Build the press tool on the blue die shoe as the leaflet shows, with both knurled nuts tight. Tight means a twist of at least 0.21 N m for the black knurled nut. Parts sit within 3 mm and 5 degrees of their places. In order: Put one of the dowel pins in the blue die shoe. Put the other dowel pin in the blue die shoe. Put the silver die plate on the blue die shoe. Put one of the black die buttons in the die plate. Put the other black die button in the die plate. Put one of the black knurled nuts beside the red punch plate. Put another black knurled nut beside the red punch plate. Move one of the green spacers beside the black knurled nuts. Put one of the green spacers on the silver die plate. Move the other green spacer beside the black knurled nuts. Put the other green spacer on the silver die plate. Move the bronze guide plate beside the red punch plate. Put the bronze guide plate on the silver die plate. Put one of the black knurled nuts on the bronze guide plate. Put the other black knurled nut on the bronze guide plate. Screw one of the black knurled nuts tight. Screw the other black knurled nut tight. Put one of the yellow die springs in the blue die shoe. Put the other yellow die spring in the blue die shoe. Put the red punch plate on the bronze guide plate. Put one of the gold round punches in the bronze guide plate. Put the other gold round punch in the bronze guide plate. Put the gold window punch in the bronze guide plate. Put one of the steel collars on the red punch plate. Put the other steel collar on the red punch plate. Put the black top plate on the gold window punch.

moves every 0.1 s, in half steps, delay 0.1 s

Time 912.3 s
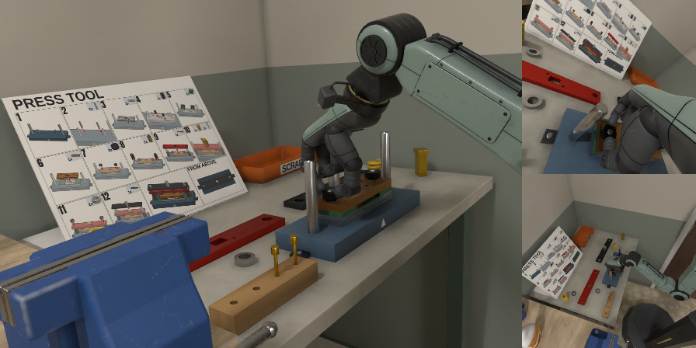C514 R527563439500600500455499589011t516535629i524576631m508554576r486551567e600542358

hold
R500502500
hold
R495502498500506500500
R495502498500514500500
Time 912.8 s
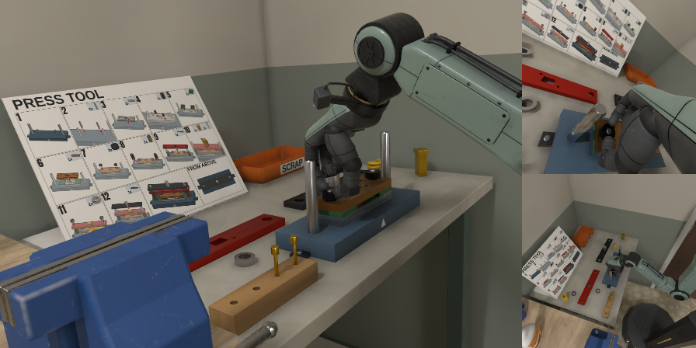C514 R527563439500600501460499591011t519535629i523576631m508554576r486551567e600542358

R497502499500522500500
R495502498500526500500
R495502498499528498500
R493502499498526501500t512518491i503485493
R492502497498524501500
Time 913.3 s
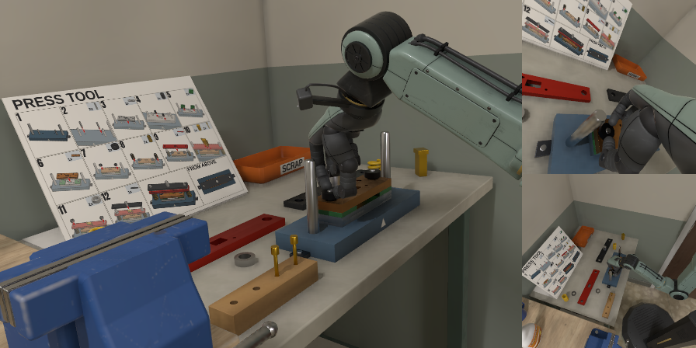C514 R528563439500600500478500598011t518535629i524575631m508554576r486551567e598542360

R490502497500516500500
hold
hold
R497500499500500500500
hold
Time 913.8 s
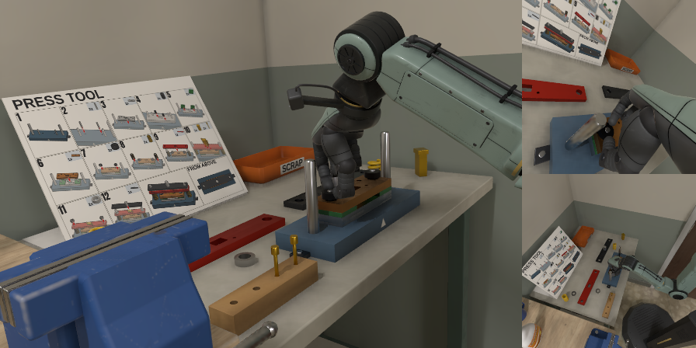C514 R528563439500600500487500599011t519535629i524575631m508554576r486551567e598542361

hold
R491500499
R498500501500500500500
hold
R496500500
hold
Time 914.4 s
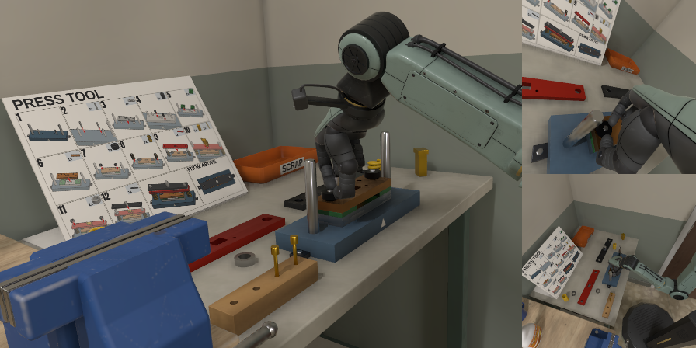C514 R530563439500600501486499599010t523535629i524575630m508554576r486551567e599542360

R498500501500500500500
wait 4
Rt504510496i501492497
Rt500501500i500499500
Rt500499500i500501500
hold
Rt501498500i500501500
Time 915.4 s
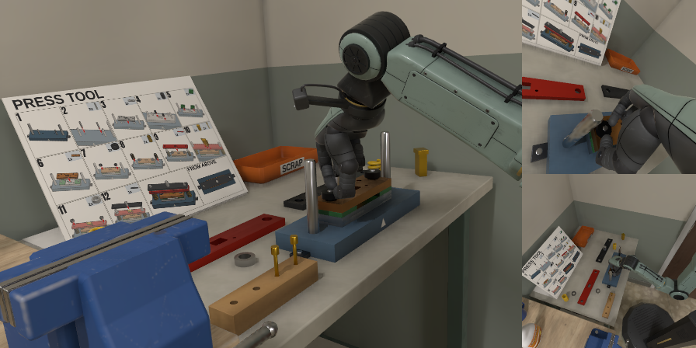C514 R530563439500600501486499599011t523534629i524575631m508554576r486551567e599542360

Ri500502500
Rt501494502i500505500
Rt500492501i499509500m500499506r500498505
Rt499495500i499506500m500498509r500499506
Rt499500498i499503500m500498509r500499506
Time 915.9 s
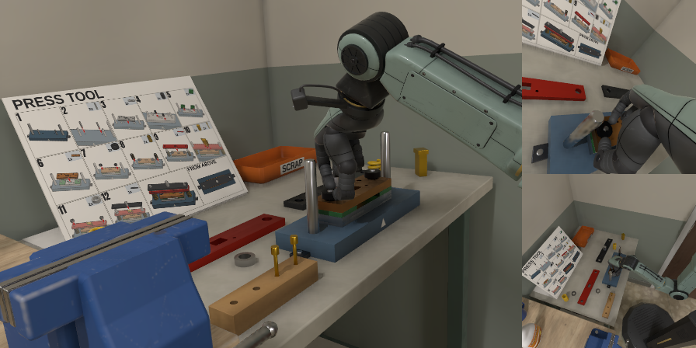C514 R529564439500600501486499599020t524528631i524581631m508554577r486551568e598542360

Rm500500507r500499507
Rt499502499m500500505r500499506
Rr500499505
hold
hold
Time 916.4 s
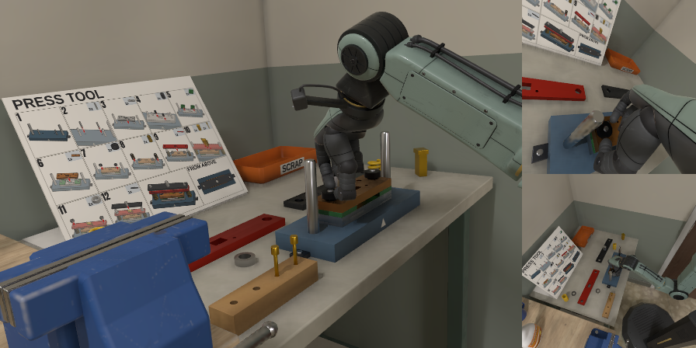C514 R529563439500600501486499599020t522529629i523584631m508552589r487549579e598542360

R491486499500504500500
R482474499
R487472499
R496478500
R500486500
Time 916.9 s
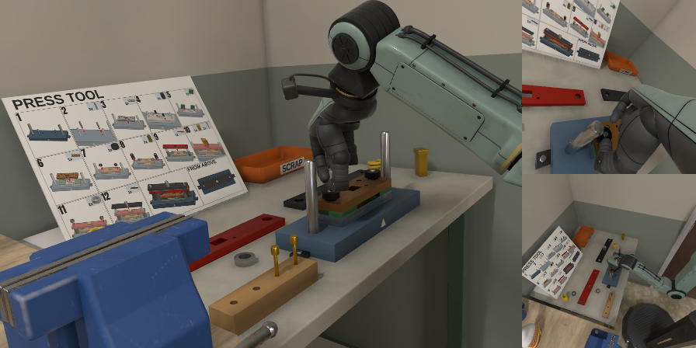C514 R527559439500600501488499599020t522529629i523584631m508552589r487548580e595542362

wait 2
R500500500
hold
Rt500498504i499504506m500500505
Rt500487515i501517517m499504525
Rt501473519i501532518m498530549
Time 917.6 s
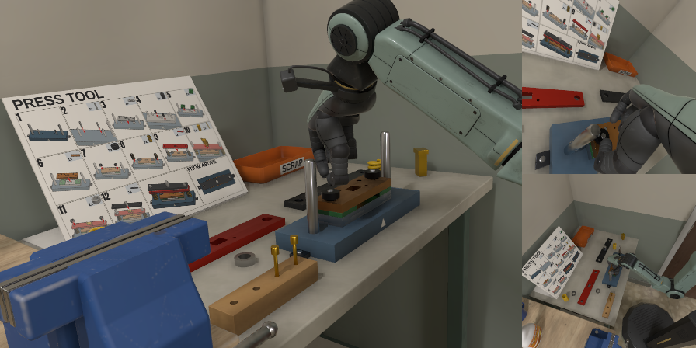C514 R527557439500600501488499599021t522528630i523585632m508552590r487548580e594542363

Rt501467514i508534510m499557551
Rt499472504i506519502m501566532
Rt496485499i506505500m502538510
Rt497494498i503503499m502521500
Rm501508500
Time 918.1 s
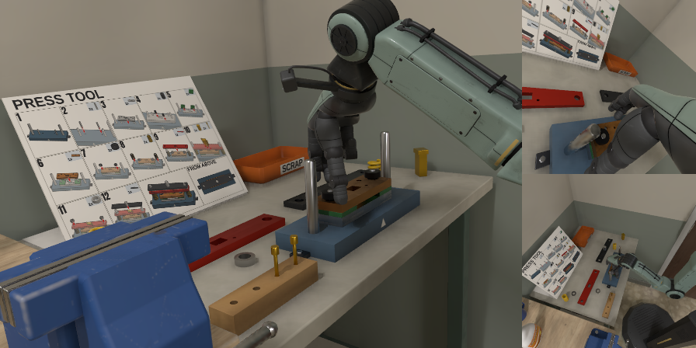C514 R527557439500600501488499599112t522489648i529623650m507618650r487548580e594542363

hold
hold
Ri500503499
hold
R501480502
R502452504t499504501i500499500m500499500
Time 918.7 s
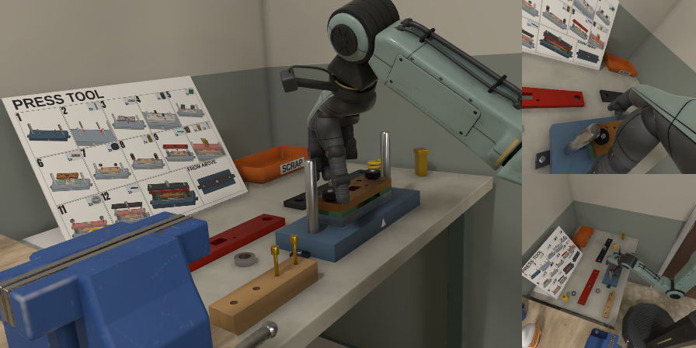C514 R527557439500600500488500599115t520487647i531623650m508626650r487548580e594542363

R508432520498498501500t499510502i500496500m500496500
R519424542498494501500t500513502i500493500m500493500
R531438565499492498500t500513501i500494499m500490500
R541464585499490498500t500511500i500495498m500489500
R547484593500488500500t500509500i500494499m500489500
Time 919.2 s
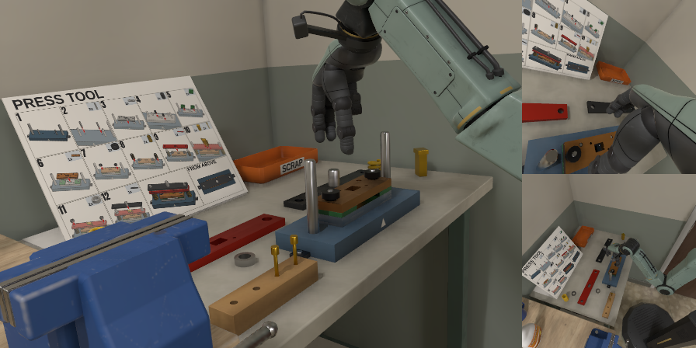C514 R532540450500600500483500599093t520502649i530613651m508616650r487548580e585541373

R550494596500488500500t500509500i500493500m500489500
R548496597502490499500t500510500i500490500m500490500
R548496597502490499500t500509500i500490500m500489500
R548498595502490499500t500508500i500489500m500489500
R548498597503488501500t500508500i500490500m500489500
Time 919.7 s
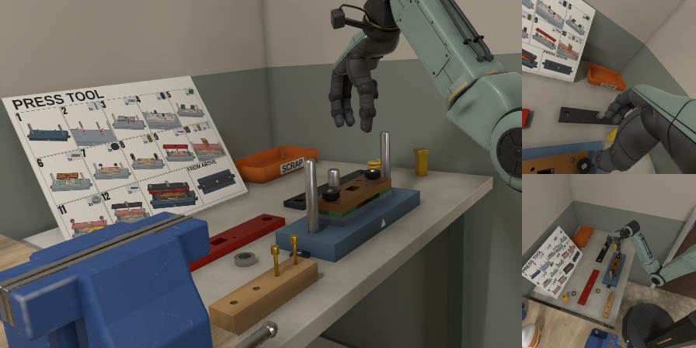C514 R547538479500600499471501596061t520518649i530598650m508597650r487548580e584537392

R546508596503488501500t500507500i500490500m500495500
R543522590502490499500t500502500i500495500m500495500
R533546571502492499500t500502500i500496500m500496500
R521566546t500503499m500496499
R510566520503498501500t500500499m500499500
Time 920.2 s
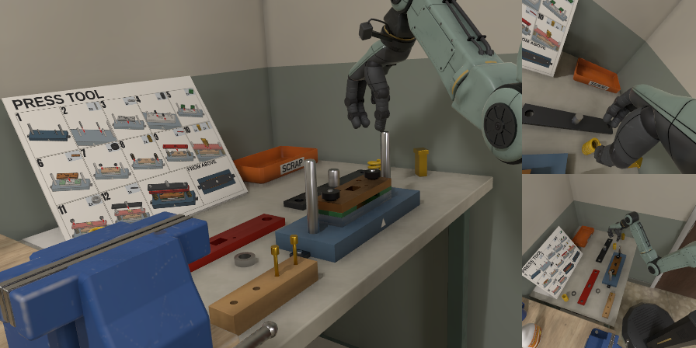C514 R557547501500600498463501593045t520524649i530588650m508588650r487548580e588533403

R502552504t500501500
R499532498
R499516498
R497506499
R497502499
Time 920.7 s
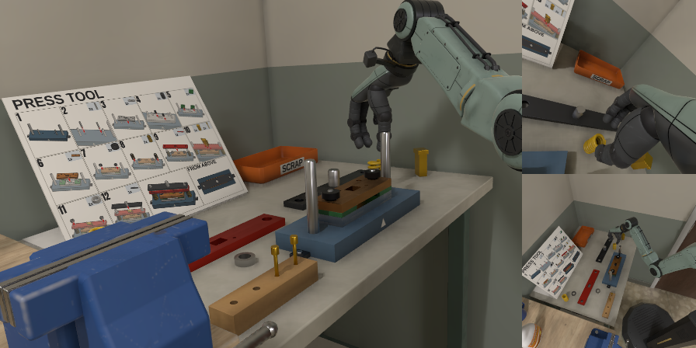C514 R557555501500600500462500593044t520525649i530588650m508588650r487548580e589535399

hold
Rt500499500
hold
R504514500
R507534501500498500500
R507544501
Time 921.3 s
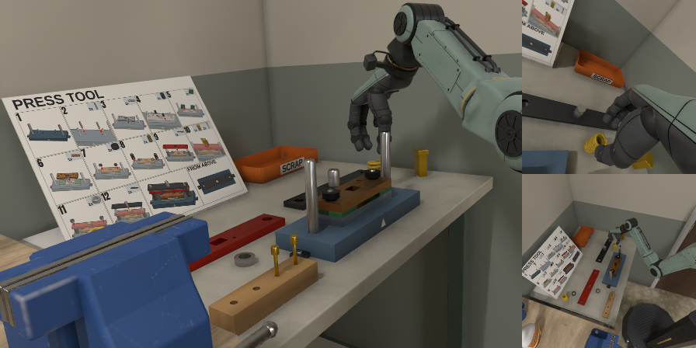C514 R558559501500600500462500592044t520524649i530588650m508588650r487548580e589535398

R504542500502498499500
R502532499
R500522500
R500512500
R500506500
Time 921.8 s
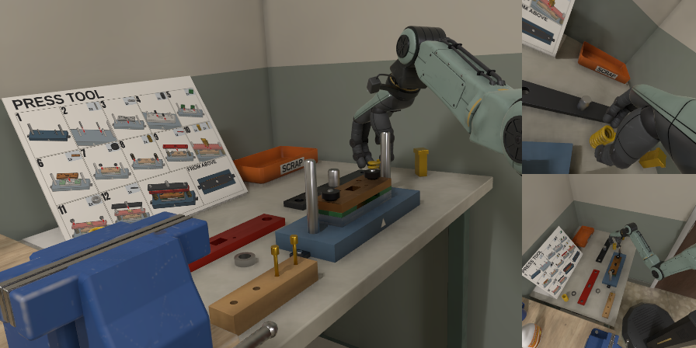C514 R558566502500600500461500592044t520524649i530588650m508588650r487548580e590536396

hold
hold
Rt500503500i500497500m500497500
Rt500506500i500494500m500495500
Rm500495500
Rt500505500i500494500m500495500
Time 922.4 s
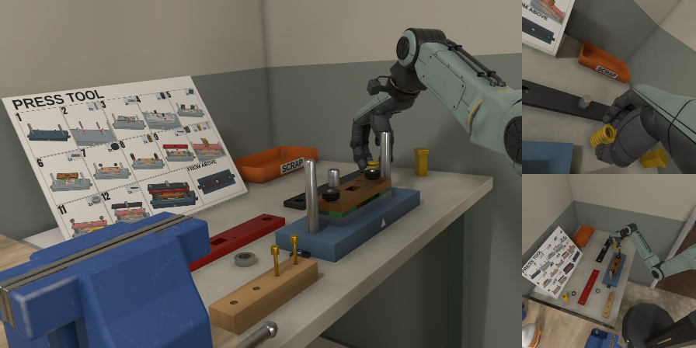C514 R558567502500600500461500592035t520529649i530583650m508584650r487548580e590536395

Rt500505500i500494500m500495500
Rt500505500i500494500m500495500
Rt500505500i500494500m500495500
Rt500500499i500499500m500495500
Rt500504499i500497499m500498499
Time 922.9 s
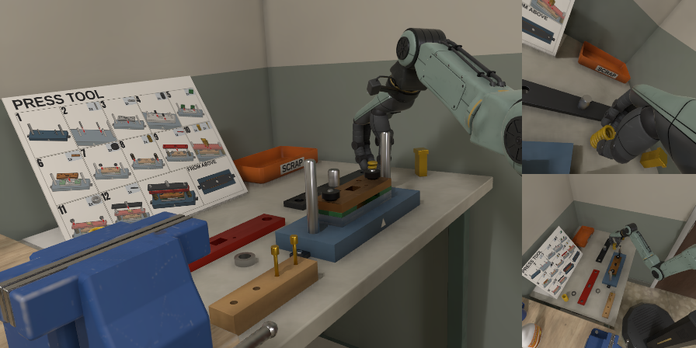C514 R558567502500600500461500592025t520533649i531576651m508578650r487548580e590536395

Rt501511497i499495498m500497498r500500497
Rt501515497i499494498m500496498r500500496
Rt501512497
Rr500500497
Rm500495498r500500497
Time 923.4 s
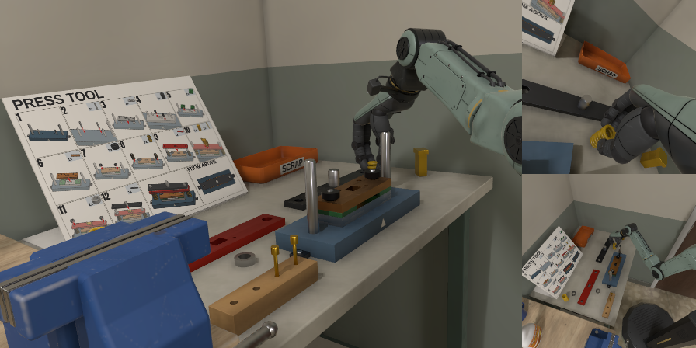C514 R558567502500600500461500592022t520535649i531576650m508577650r487548576e590536395

Ri499494498r500500497
Rt500511497r500501497
Rr500501497
Rt501512497m500494498r500501497
Rr500501497
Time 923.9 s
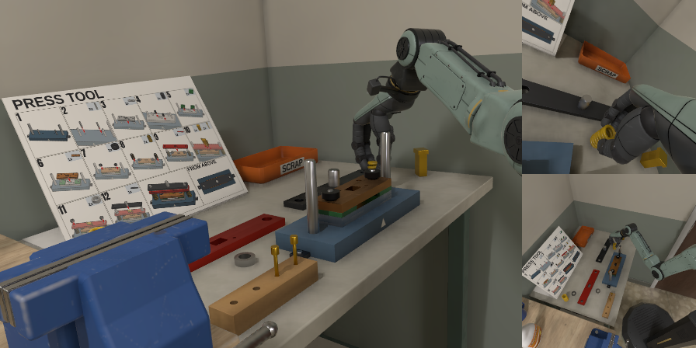C514 R558567502500600500461500592022t520535648i531575650m508577650r487550570e590536395

hold
R500496500t501513496i499493498r500501498
R500486500r500502499
R500476500
R500476500t501513497m500493497
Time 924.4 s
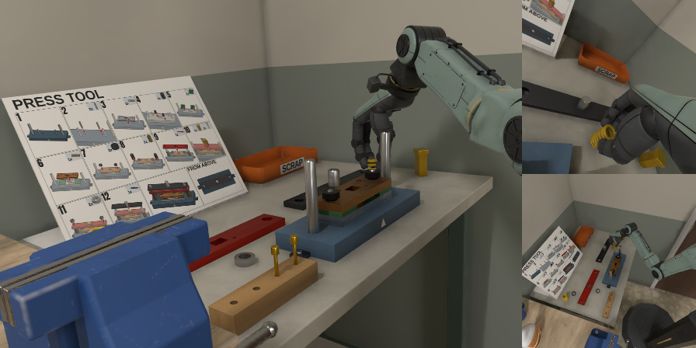C514 R558565502500600500461500592022t520536648i531575650m508577650r486552568e590536396

R500480500t501514497
hold
hold
R500498500
hold
hold
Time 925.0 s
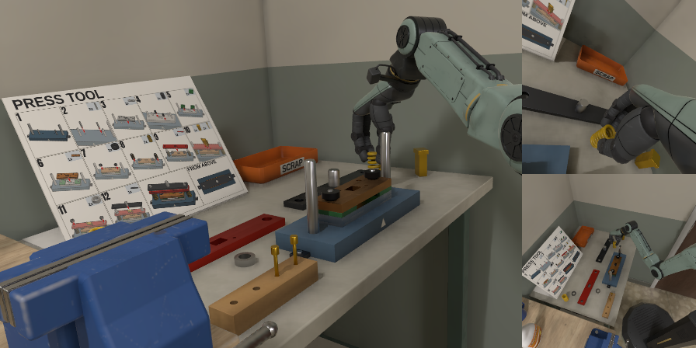C514 R558562502500600500461500592021t520536649i531575650m508577650r486552568e590536397

hold
R500500500
Re499490498
Re500482496
R500500500e501476493
Re503472490
Re502466488
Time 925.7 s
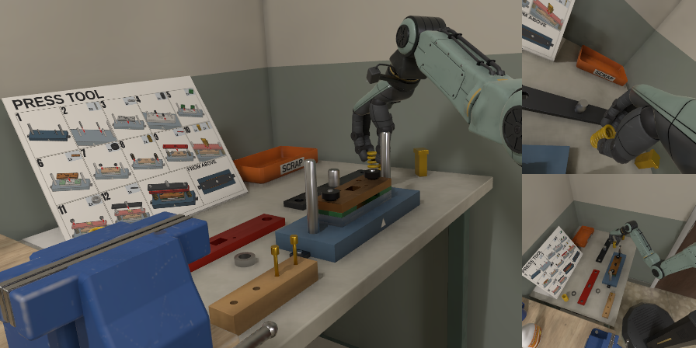C514 R558562502500600500461500592021t520536649i531575650m508577650r486552568e590531395

Re502466488
Re501468491
Re501470493
R500498500e500474496
Re500482496
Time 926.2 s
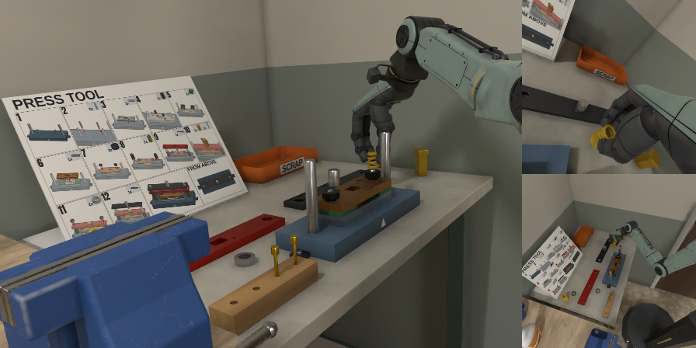C514 R558562502500600500461500592021t520536649i531575650m508577650r486552568e591522393

hold
hold
hold
hold
R499470498
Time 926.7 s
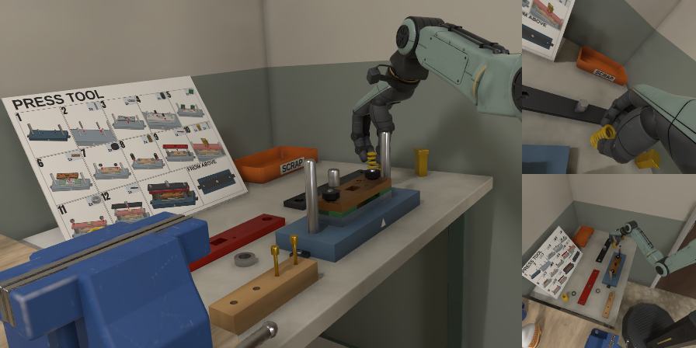C514 R558562502500600500461500592021t520536649i531575650m508577650r486552568e591521393

R498442494
R490422480500494500500
R479418463498488501500
R466430443497484499500
R456450425499478498500
